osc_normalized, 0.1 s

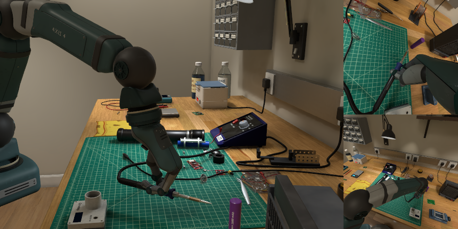R 113 -534 56, -5 41 -91, 9 -90 -42, 0, tips 43 54 117, 22 52 124, 6 38 108. Camera -331 -935 359, 76 60 -25, 61 -79 0

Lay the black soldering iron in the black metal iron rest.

[0.073, -0.036, 0.093, -0.006, -0.002, 0.006, 1.00, 0.000, 0.000, 0.000, 0.000, 0.000, 0.000, 0.000, 0.000, 0.000]
